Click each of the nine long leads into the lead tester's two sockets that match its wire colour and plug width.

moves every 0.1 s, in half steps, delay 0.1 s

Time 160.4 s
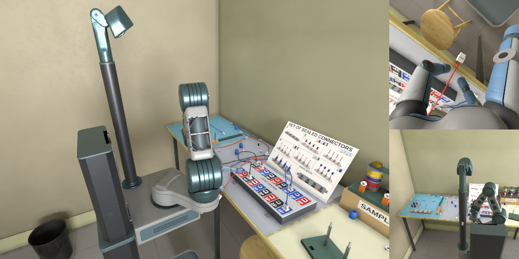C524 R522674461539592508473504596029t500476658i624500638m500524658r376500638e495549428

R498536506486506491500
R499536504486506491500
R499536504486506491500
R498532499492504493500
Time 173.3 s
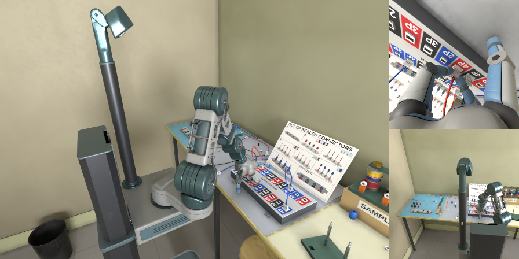C524 R566666464548585521470493595015t500484657i600500655m500518657r402500656e511551419

Rt500498500m500503500
hold
hold
hold
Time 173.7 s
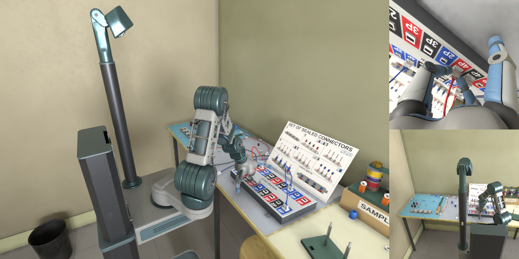C524 R566666463548586520471494595020t500482657i603500653m500520656r402500656e511551419

R500502500
R495498496
R486494492496500505500
R480488490493502512500
R482480491490502520500
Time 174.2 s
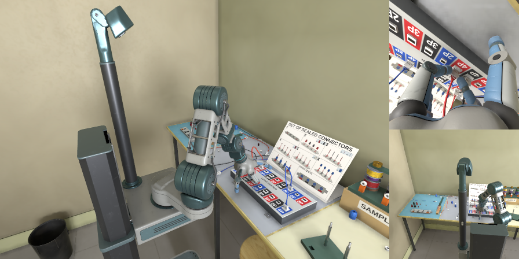C524 R563665462544588518472495596022t500482657i603500653m500522657r402500656e510549417

R487468495486502527500t500498500i505500497m500499500r494500497
R484458496483502534500t500497500i513500492r486500492
R468446488484502537500i514500490r485500491
R447434476487500536500t500498500i513500491m500500501r486500491
